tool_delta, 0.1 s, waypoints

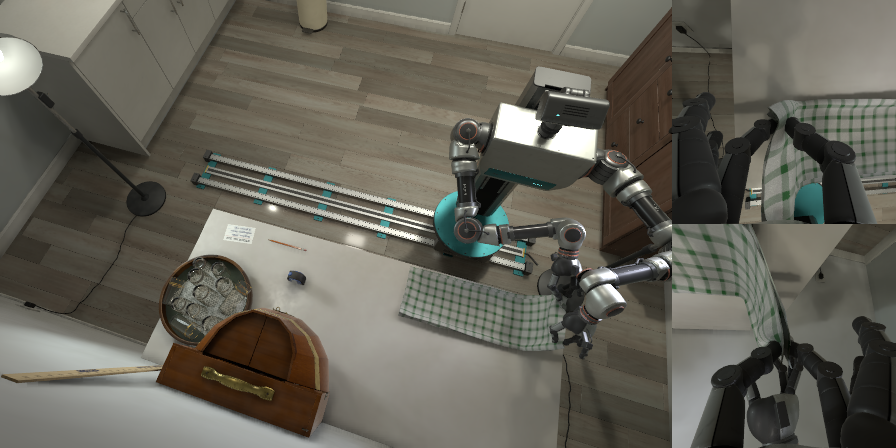R 756 1320 290, 0 62 -79, 100 3 3, 0, tips 0 -11 145, 23 78 145, 0 6 149, -23 86 142. L 709 1320 142, -22 90 -37, -93 -7 37, 0, tips 0 9 144, 23 -78 145, 0 -6 149, -23 -78 145. Base. Camera 2272, -3 92 40, 100 3 0

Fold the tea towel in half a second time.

R500501500t500529483i500500500m500457467r500501500 L500500501499500500500t500474485i500499500m500543468r500500500 B501467500
